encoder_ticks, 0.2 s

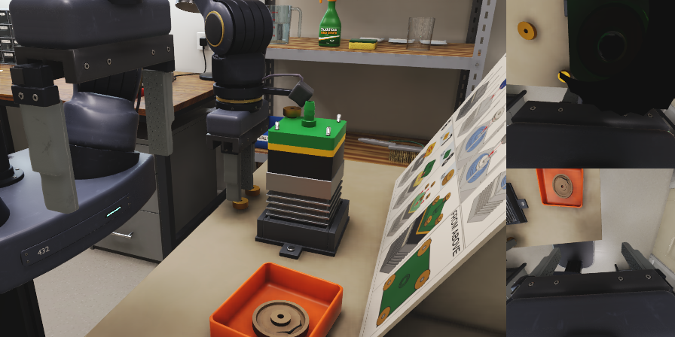R joints -16 18 -4 91 -19 76 13, 450 -190 177, 0 0 -100, 9 -100 0, 110. L joints -40 32 -24 111 -9 46 30, 402 94 35, 0 0 -100, 9 -100 0, 34. Torso joints 453. Camera 691 -430 301, -42 83 -37, 89 46 0
1864,2255,2007,3085,1833,2915,2194,110,1591,2408,1776,3311,1946,2574,2394,34,453

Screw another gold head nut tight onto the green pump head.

1864,2255,2007,3085,1833,2915,2194,110,1603,2428,1779,3321,1948,2544,2390,34,453
